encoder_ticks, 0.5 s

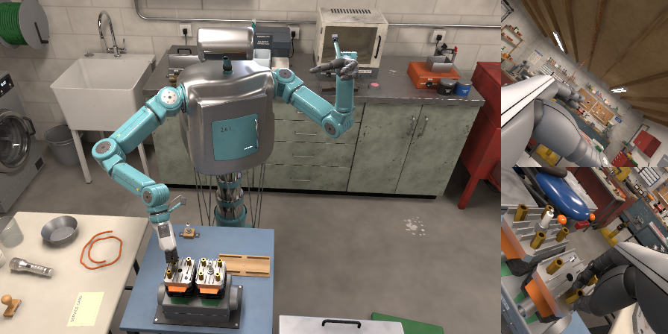R joints 52 62 -56 98 48 -59 42, 535 -370 986, 1 1 -100, 100 -8 0, 0, tips 8 37 125, 23 55 125, 7 44 70. L joints 75 22 -5 108 56 -69 85, 512 151 1552, 27 -96 5, -92 -28 -27, 96, tips 15 12 123, 21 -106 124, 4 -106 125. Torso joints 392. Base. Camera 1383 -418 2015, -73 28 -62, 36 93 0
2641,2756,1412,3169,2590,1377,2530,0,8,37,125,23,55,125,7,44,70,2899,2298,1997,3272,2681,1267,3020,96,15,12,123,21,-106,124,4,-106,125,392,0,0,2048

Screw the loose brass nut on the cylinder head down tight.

2641,2756,1412,3169,2590,1377,2531,0,19,47,120,18,47,121,7,44,69,2899,2298,1997,3272,2681,1267,3021,96,15,12,123,21,-106,124,4,-106,125,392,0,0,2048
